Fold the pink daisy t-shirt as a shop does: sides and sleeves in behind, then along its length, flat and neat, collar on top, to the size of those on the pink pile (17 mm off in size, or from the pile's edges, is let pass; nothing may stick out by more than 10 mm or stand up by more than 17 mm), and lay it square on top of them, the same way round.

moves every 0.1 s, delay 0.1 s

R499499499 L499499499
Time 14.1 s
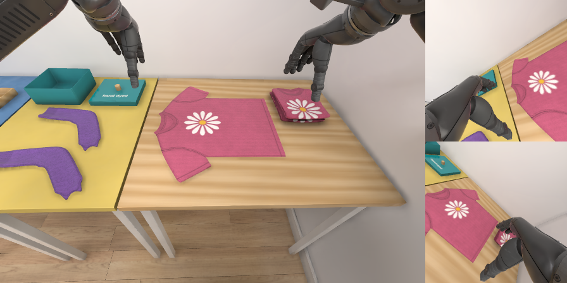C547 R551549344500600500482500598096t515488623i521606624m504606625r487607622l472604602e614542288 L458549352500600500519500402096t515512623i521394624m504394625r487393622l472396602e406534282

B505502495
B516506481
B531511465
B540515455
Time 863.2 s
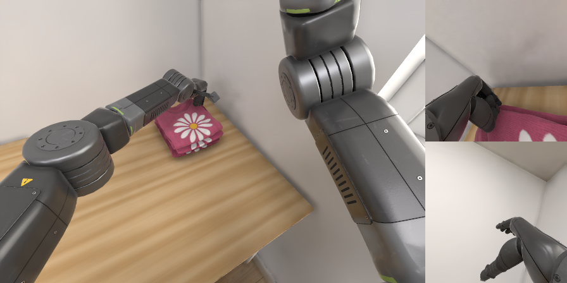C547 R467453345433534566476406524096t515488623i521604625m504606626r487607622l472603603e539530310 L491604400503595530468529410000t521456580i517452624m506457575r490460566l477461560e447558294

L497498496
L497498496
L497499496
L497499497
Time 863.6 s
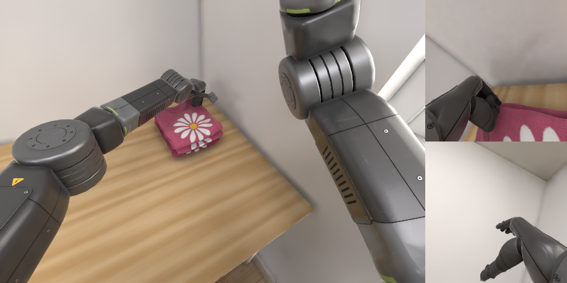C547 R467453345433534566476406524096t515488623i521604625m504606626r487607622l472603603e539530310 L490604399503595530468529410000t521456580i517452624m506457575r490460566l477461560e443557294

hold
L499498498
hold
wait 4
L499498497
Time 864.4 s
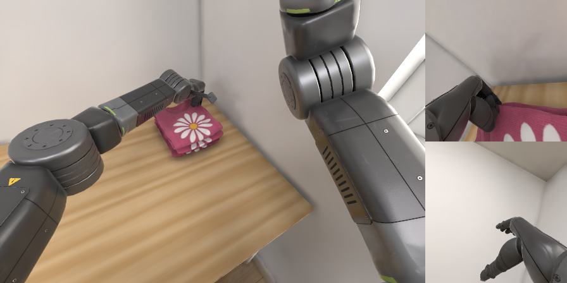C547 R467453345433534566476406524096t515488623i521604625m504606626r487607622l472603603e539530310 L489604399503595530467529410000t521456580i517452624m506457575r490460566l477461560e442557294

hold
hold
L499499498
hold
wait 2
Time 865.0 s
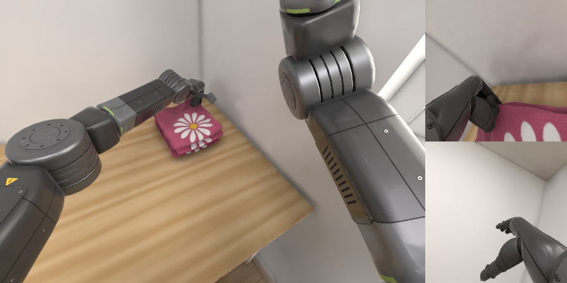C547 R467453345433534566476406524096t515488623i521604625m504606626r487607622l472603603e539530310 L489604399503595530467529410000t521456580i517452624m506457575r490460566l477461560e441557294

hold
L499499497
L498499497e500496500
L498498497500499500500e500496500
L499497498
hold
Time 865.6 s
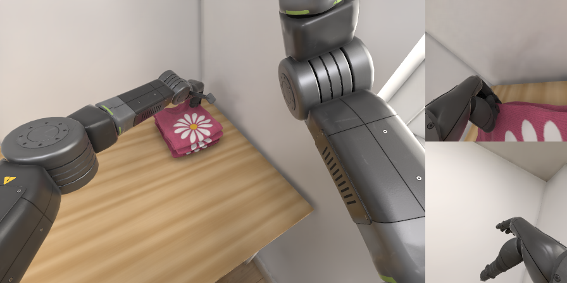C547 R467453345433534566476406524096t515488623i521604625m504606626r487607622l472603603e539530310 L488604398503595530468529410000t521456580i517452624m506457575r490460566l477461560e441556294

hold
hold
L502498499
L504498500
L506498501
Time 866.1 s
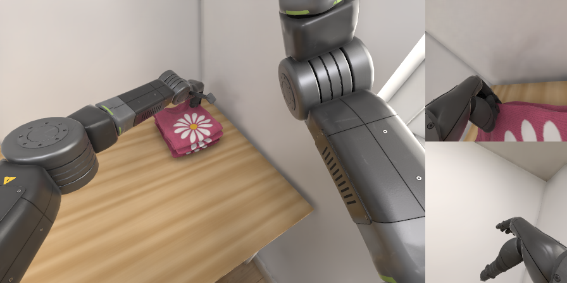C547 R467454345433534566476406524096t515488623i521604625m504606626r487607622l472603603e539530310 L488605399503595530468529410000t521456580i517452624m506457575r490460566l477461560e441556294

L506497502
L505495502
L505493501
L503490500
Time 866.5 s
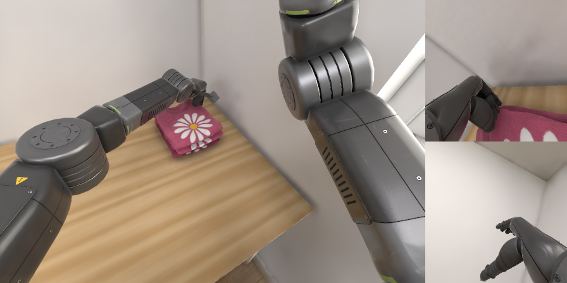C547 R467453345433534566476406524096t515488623i521604625m504606626r487607622l472603603e539530310 L491604400503595530468529410000t521456580i517452624m506457575r490460566l477461560e445557294

L503487499
L500485498
L497484497
L493484497
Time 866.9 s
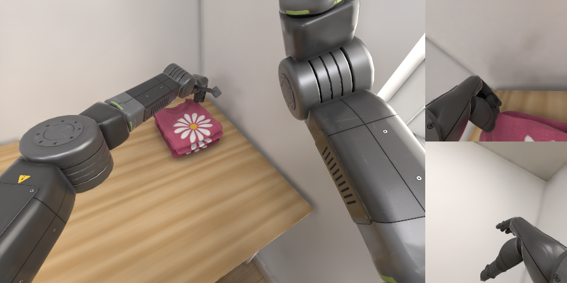C547 R467453345433534566476406524096t515488623i521604625m504606626r487607622l472603603e539530310 L492600400503595530468529410000t521456580i517452624m506457575r490460566l477461560e447555294

L491485496
L491490495
L490494495
L491497494
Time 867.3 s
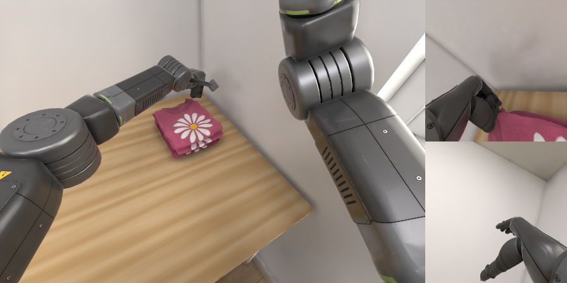C547 R467453345433534566476406524096t515488623i521604625m504606626r487607622l472603603e539530310 L489595400503595530468529410000t521456580i517452624m506457575r490460566l477461560e442552294

L490498494
L490499494
L490500495
L491500495
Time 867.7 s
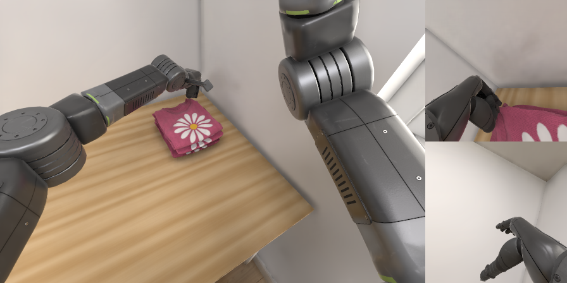C547 R467454345433534566476406524096t515488623i521604625m504606626r487607622l472603603e539530310 L485595398503595530468529410000t521456580i517452624m506457575r490460566l477461560e436552294

L493500495
L495500496
hold
hold
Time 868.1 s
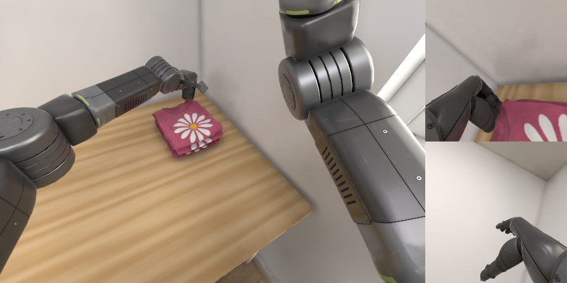C547 R467453345433534566476406524096t515488623i521604625m504606626r487607622l472603603e539530310 L482595397503595530468529410000t521456580i517452624m506457575r490460566l477461560e432552293

hold
L500501499
L499503499
L499505498
L498505498
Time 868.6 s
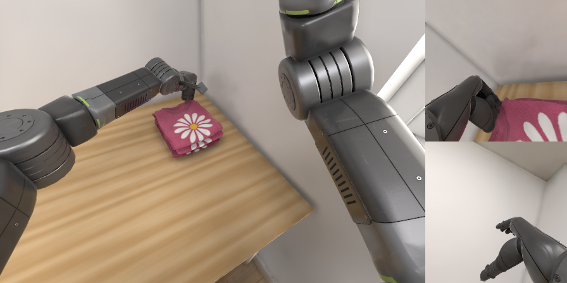C547 R467453345433534566476406524096t515488623i521604625m504606626r487607622l472603603e539530310 L482596397503595530468529410000t521456580i517452624m506457575r490460566l477461560e432552293

L499506499e502501500
L498506499
L499506499
L499506499
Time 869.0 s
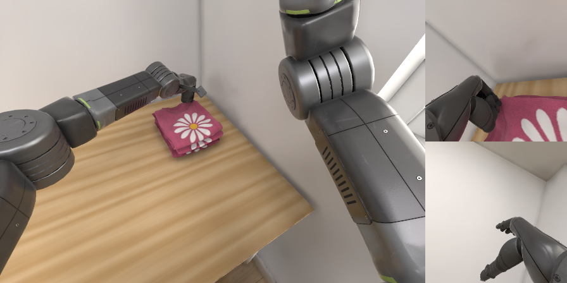C547 R467453345433534566476406524096t515488623i521604625m504606626r487607622l472603603e539530310 L482599397503595530468529410000t521456580i517452624m506457575r490460566l477461560e432552293

L500507499
L501506499
L502505500
L502503500
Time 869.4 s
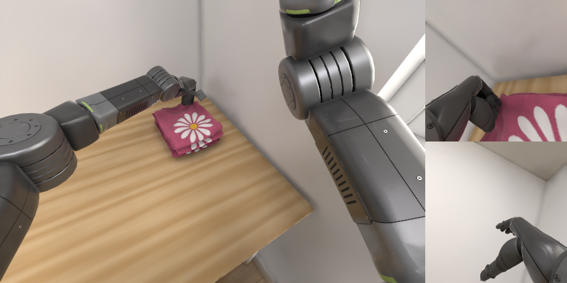C547 R467453345433534566476406524096t515488623i521604625m504606626r487607622l472603603e539530310 L482602397503595530468529410000t521456580i517452624m506457575r490460566l477461560e433554293

L503502500
L503500500i500499500
L503500501
L502499501
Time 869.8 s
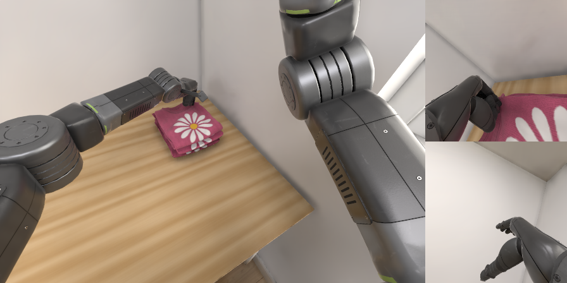C547 R467453345433534566476406524096t515488623i521604625m504606626r487607622l472603603e539530310 L483603398503595530468529410000t521456580i517453624m506457575r490460566l477461560e435555293

L503500501i500501500
L503499500500501501500
L503499500i500499500
L502499500500500500500i499497501
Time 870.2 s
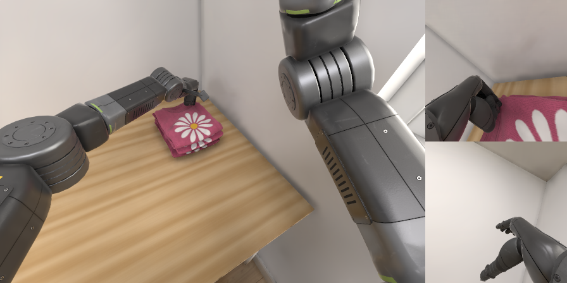C547 R467453345433534566476406524096t515488623i521604625m504606626r487607622l472603603e539530310 L484603399503595530467529410000t521456580i518454624m506457575r490460566l477461560e437556293

hold
L501499499
Li499497501
hold
Li500497501
L500498498
